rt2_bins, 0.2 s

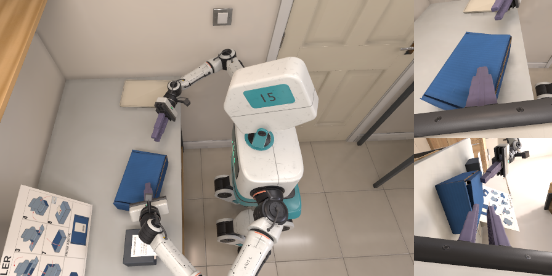R 463 -140 959, 30 95 -12, 31 2 95, 18. L 482 81 946, 18 -80 -57, -98 -21 -1, 0. Base. Camera 278 501 2005, -3 -52 -86, -100 3 1

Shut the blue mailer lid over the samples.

0 128 127 128 128 128 128 219 126 129 119 128 128 128 254 128 128 128
